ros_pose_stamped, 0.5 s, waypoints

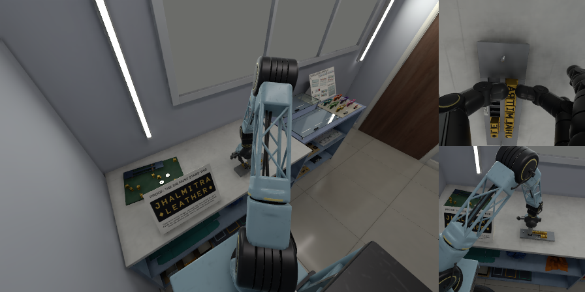R 578 -371 841, 0 -2 -100, 100 4 0, 8, tips 0 -17 158, 30 95 176, 0 15 160, -30 95 176. Base. Camera 11 161 1731, 62 -37 -69, -52 -86 0
pose: {position: {x: 0.5778, y: -0.3715, z: 0.8413}, orientation: {x: 0.691, y: 0.723, z: -0.007, w: 0.009}}
gripper: {position: 0.0083}
thumb: {thumb_x: 0.0000, thumb_y: -0.0167, thumb_z: 0.1582}
index: {index_x: 0.0303, index_y: 0.0952, index_z: 0.1763}
middle: {middle_x: 0.0000, middle_y: 0.0149, middle_z: 0.1600}
ring: {ring_x: -0.0303, ring_y: 0.0950, ring_z: 0.1763}
base: {forward: 0.0000, left: 0.0000, turn_left: 0.000}

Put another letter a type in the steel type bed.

pose: {position: {x: 0.5776, y: -0.3716, z: 0.8365}, orientation: {x: 0.691, y: 0.723, z: -0.007, w: 0.009}}
gripper: {position: 0.0000}
thumb: {thumb_x: 0.0000, thumb_y: -0.0157, thumb_z: 0.1577}
index: {index_x: 0.0303, index_y: 0.0954, index_z: 0.1761}
middle: {middle_x: 0.0000, middle_y: 0.0119, middle_z: 0.1590}
ring: {ring_x: -0.0303, ring_y: 0.0951, ring_z: 0.1762}
base: {forward: 0.0007, left: 0.0000, turn_left: 0.000}
